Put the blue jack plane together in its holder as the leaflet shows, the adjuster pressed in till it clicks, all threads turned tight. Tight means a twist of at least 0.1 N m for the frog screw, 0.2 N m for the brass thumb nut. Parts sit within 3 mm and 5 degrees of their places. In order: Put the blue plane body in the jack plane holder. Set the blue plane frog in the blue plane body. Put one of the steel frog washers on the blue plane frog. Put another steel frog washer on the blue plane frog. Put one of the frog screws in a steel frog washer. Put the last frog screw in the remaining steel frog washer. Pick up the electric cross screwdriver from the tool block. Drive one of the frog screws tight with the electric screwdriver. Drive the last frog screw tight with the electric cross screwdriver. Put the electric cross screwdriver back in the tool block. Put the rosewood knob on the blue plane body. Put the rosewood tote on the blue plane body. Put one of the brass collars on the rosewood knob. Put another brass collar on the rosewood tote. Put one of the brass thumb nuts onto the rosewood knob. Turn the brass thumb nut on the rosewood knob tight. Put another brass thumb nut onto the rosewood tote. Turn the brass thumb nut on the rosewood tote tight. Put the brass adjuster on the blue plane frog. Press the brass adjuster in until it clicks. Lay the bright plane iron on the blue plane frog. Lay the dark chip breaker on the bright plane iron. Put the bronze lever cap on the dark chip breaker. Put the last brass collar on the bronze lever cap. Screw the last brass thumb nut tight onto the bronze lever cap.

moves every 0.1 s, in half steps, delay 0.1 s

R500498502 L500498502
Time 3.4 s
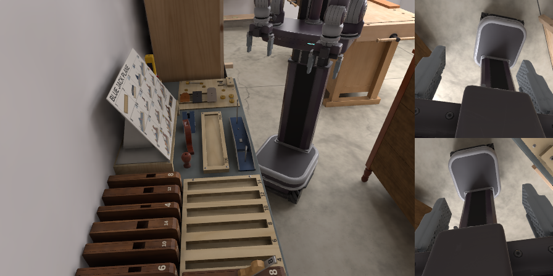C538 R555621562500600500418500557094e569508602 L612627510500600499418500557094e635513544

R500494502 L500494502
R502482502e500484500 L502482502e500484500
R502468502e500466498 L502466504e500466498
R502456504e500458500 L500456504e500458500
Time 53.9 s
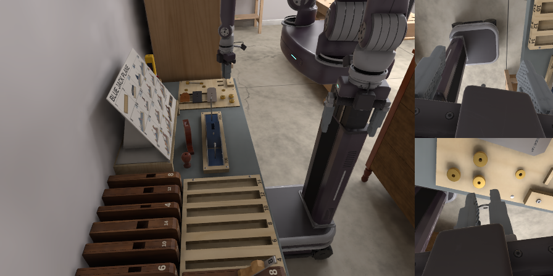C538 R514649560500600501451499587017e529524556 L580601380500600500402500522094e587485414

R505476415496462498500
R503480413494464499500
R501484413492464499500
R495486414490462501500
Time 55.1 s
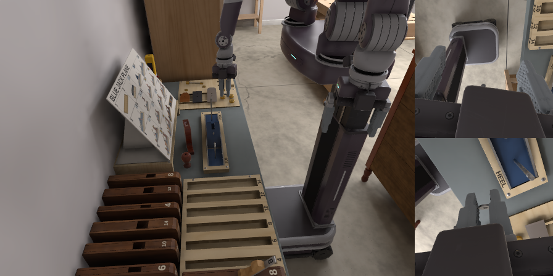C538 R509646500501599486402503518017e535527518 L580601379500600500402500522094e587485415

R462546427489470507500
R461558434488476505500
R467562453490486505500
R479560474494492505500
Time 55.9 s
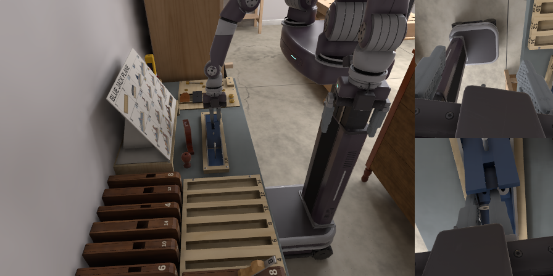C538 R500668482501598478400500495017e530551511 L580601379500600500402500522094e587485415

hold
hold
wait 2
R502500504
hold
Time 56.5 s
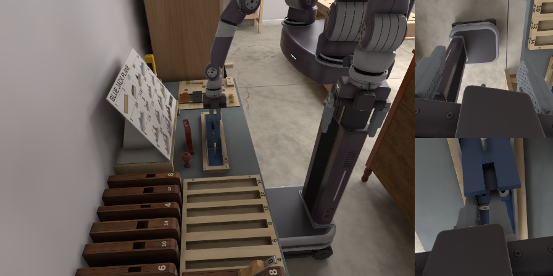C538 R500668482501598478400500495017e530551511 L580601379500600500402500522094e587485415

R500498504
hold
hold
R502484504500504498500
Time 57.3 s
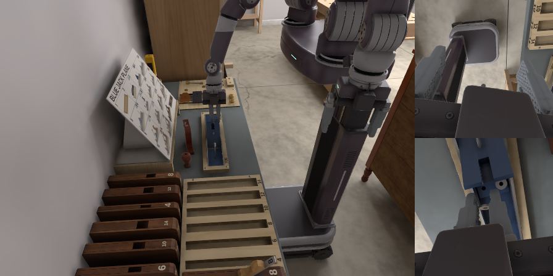C538 R499663483500597478400502507017e530547512 L580601379500600500402500522094e587485415

R500482504501540490500
R500486502501544488500
R498490502501546488500
R498492504501546490500
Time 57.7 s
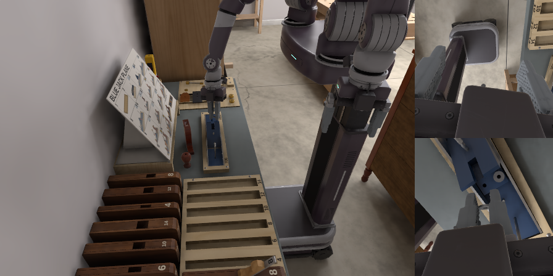C538 R499659483501598478410511542017e528542512 L580601379500600500402500522094e587485414

R498494504499546490500
R498496502499544490500
R500498504501544490500
R500500504501546490500
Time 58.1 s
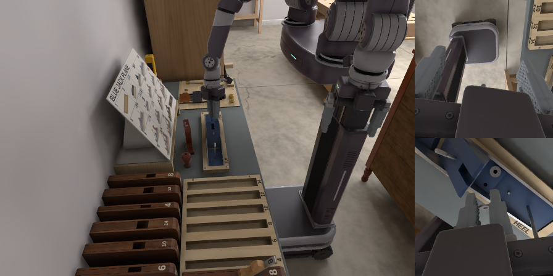C538 R498659483501598478431517571017e527541511 L580601379500600500402500522094e587485414

R500504504501546490500
R500506502499544490500
R500506502499544490500
R500510502501546490500
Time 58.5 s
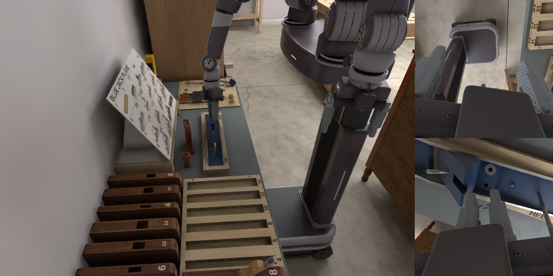C538 R498660484502597478462521590017e525542511 L580601379500600500402500522094e587485415

R500514502501544492500
R502518502499536494500
R502520500499528494500
R502522500500518496500
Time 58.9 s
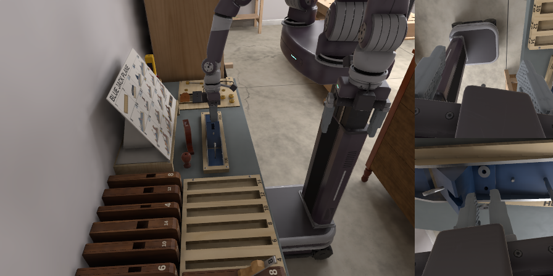C538 R498664483501598478488522597017e524544510 L580601379500600500402500522094e587485414

R502524500500510498500
R502514500
hold
hold
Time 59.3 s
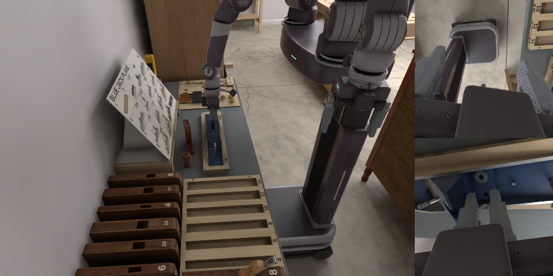C538 R498668483501598478495522597017e523548509 L580601379500600500402500522094e587485415

hold
hold
R500502502
R500506502500502500500
R500508500
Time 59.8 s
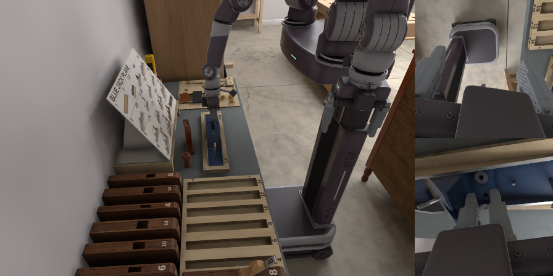C538 R498669483501598478495522597017e523549509 L580601379500600500402500522094e587485415

R500508500
R500508500
R502510500
R502510500
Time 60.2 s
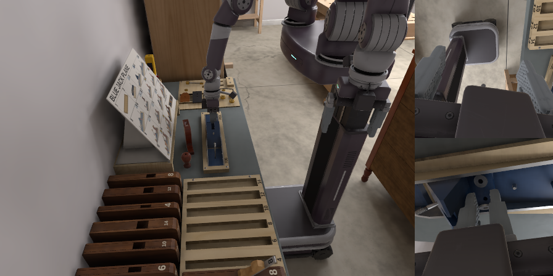C538 R498671483501598478496522597017e523551509 L580601379500600500402500522094e587485414

R502508500
R502508498
R504508498
R504504500
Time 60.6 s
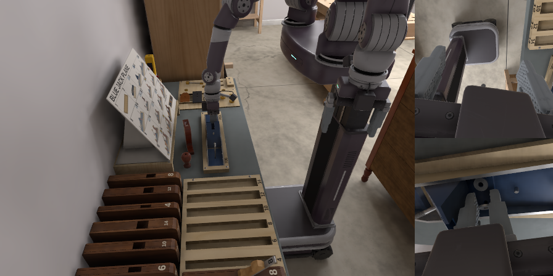C538 R498673482501598478496522597017e523553509 L580601379500600500402500522094e587485415

R502502502
R500502502
R502504502
R502504504
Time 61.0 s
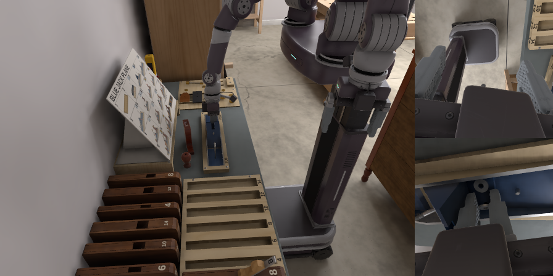C538 R498674482501598478496522597017e523554508 L580601379500600500402500522094e587485415

R502498502
R502498502
hold
hold
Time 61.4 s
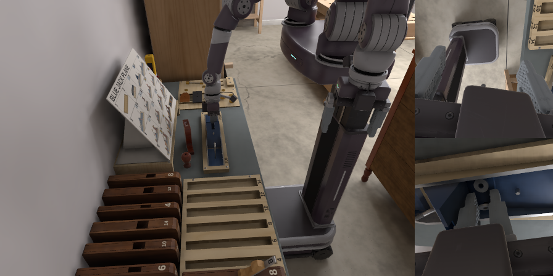C538 R498674482501598478496522597017e523554508 L580601379500600500402500522094e587485414

hold
hold
hold
R502498502
R504498504
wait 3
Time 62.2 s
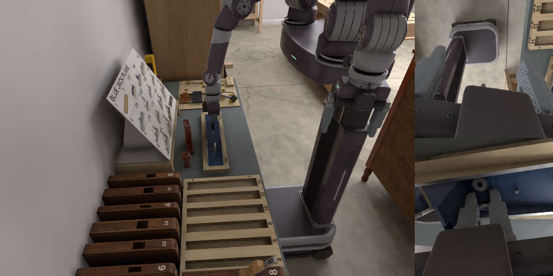C538 R498674482501598478496522597017e523554508 L580601379500600500402500522094e587485415

R500498502500500500510
R500498500500500500503
R502486500
R503468506
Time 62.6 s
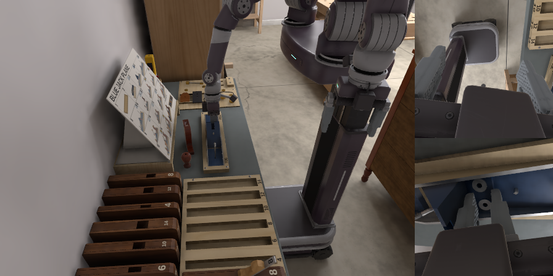C538 R498674482501598478496522597020e523554508 L580601380500600500402500522094e587485414

R501452514
R502442516
R506446516
R512458515
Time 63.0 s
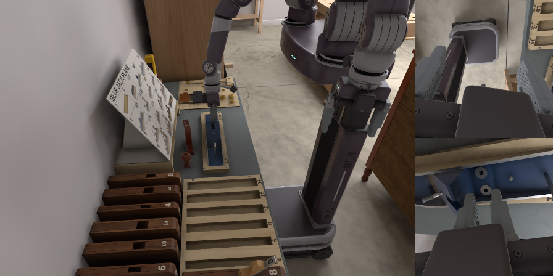C538 R498662484501598478496522597020e524542511 L580601379500600500402500522094e587485415

R526464521502498498500
R547460531506494495500
R563456544509488493500
R572454557513482491500
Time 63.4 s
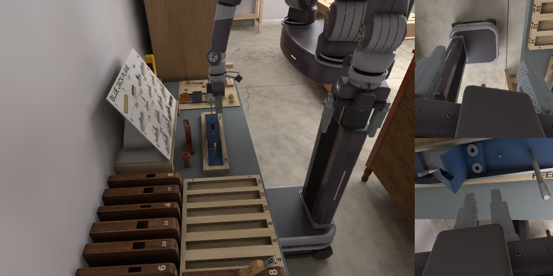C538 R505654490503598480493520598020e527535513 L580601379500600500402500522094e587485414

R578456570515480490500
R574460579515478488500
R565468588513480489500
R556476595511488493500
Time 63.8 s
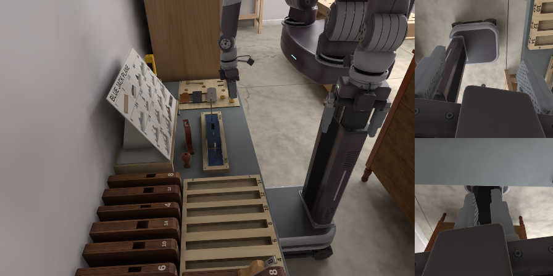C538 R521645505512599491479511597020e531522517 L580601379500600500402500522094e587485414

R547486600510496495500
R535494605508502495500
R523504608506510497500
R513514607506514499500
